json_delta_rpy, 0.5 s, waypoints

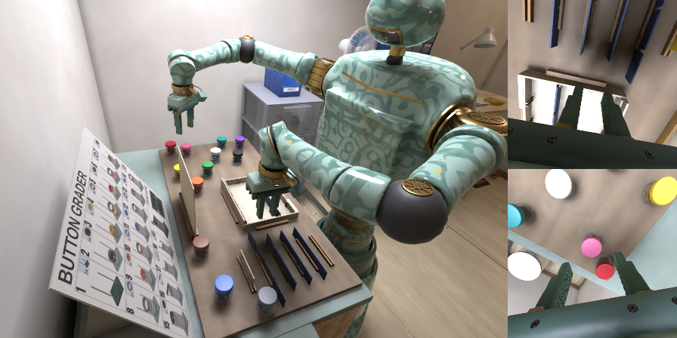R 515 -401 131, 0 0 -100, 76 65 0, 58. L 423 36 73, 0 -1 -100, 100 -7 0, 26. Base. Camera 729 470 552, -42 -72 -55, -89 45 9

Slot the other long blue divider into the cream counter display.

{"right": {"position": {"x": -0.2, "y": 0.1, "z": -0.1}}, "left": {"position": {"x": 63.0, "y": 110.6, "z": 0.3}, "rotation": {"roll": 0.5, "pitch": -0.4, "yaw": 0.0}}}
